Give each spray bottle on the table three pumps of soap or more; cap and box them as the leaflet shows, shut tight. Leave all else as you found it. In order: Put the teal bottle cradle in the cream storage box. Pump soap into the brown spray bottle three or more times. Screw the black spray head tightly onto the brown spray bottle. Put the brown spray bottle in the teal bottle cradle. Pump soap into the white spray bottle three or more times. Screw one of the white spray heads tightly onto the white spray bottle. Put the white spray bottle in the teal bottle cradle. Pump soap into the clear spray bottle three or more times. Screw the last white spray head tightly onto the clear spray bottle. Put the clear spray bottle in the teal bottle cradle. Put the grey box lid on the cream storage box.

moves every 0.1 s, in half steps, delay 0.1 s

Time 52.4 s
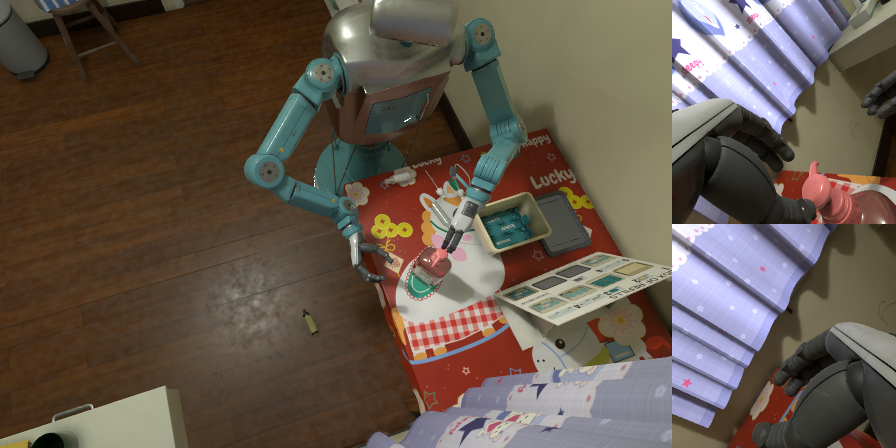C567 R543801341588499452454525415040t515519624i521574626m504574626e457758398 L587778355485594469540534585041t515481624i521425625m504426625e641775442

R468502523530522487500
R468502523530520489500
R470502523530520489500
R470504521530520489500
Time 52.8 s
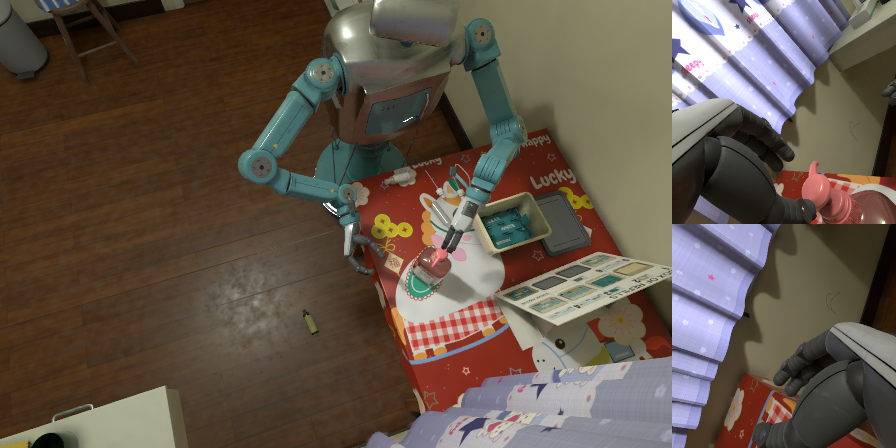C567 R536801345579504439444546431040t515519624i521574626m504574626e452756400 L587778355485594469540534585041t515481624i521425625m504426625e641775442

R468504521531520491500
R468506521533520491500
R468508521533520491500
R468508521533520491500
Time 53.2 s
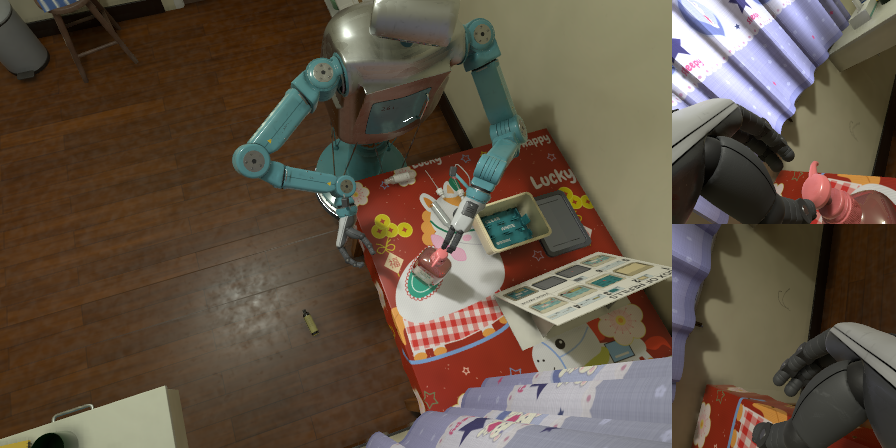C567 R529803349570514430440564452040t515519624i521574626m504574626e448754402 L587778355485594469540534585041t515481624i521425625m504426625e641775442

R465508520531520491500
R465510520531520491500
R465512520533520491500
R465512518533520491500
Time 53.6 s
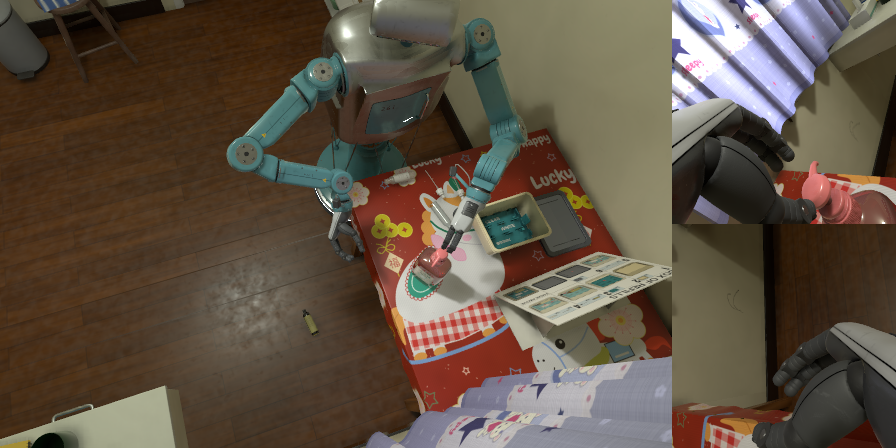C567 R521805354560526425439576478040t515519624i521574626m504574626e444751405 L587778355485594469540534585041t515481624i521425625m504426625e641775442

R465512518533518493500
R463514518533518493500
R461514517533520493500
R460516515533520493500
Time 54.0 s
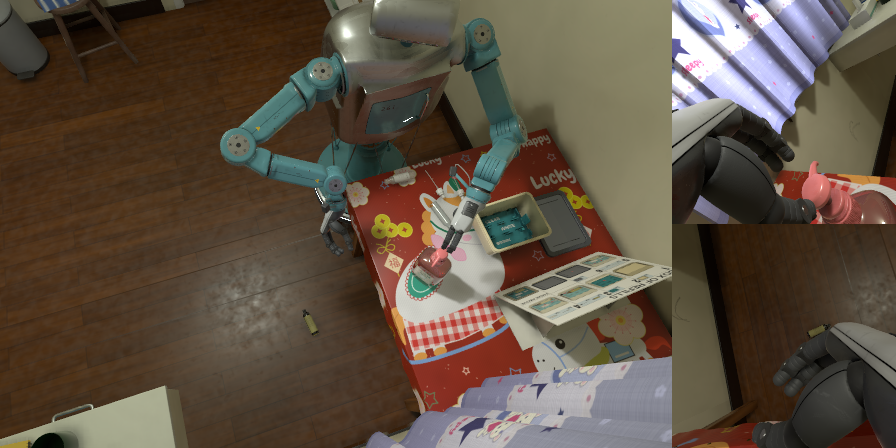C567 R513809358552541425443582505040t515519624i521574626m504574626e440747409 L587778355485594469540534585041t515481624i521425625m504426625e641775442

R460518515534518495500
R460518515534518495500
R460518515536518494500
R458520513536518494500
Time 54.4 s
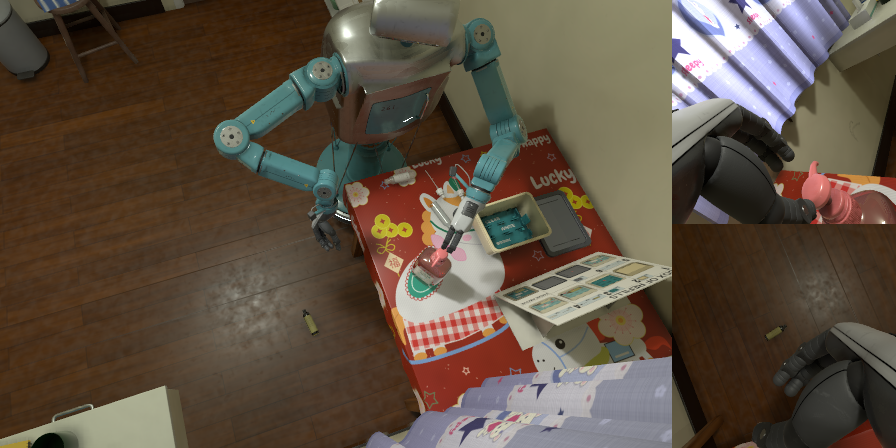C567 R504813361544557430450580533040t515519624i521574626m504574626e436745413 L587778355485594469540534585041t515481624i521425625m504426625e641775442

R459520511532516497500
R477512507518510498500
R492504502
hold
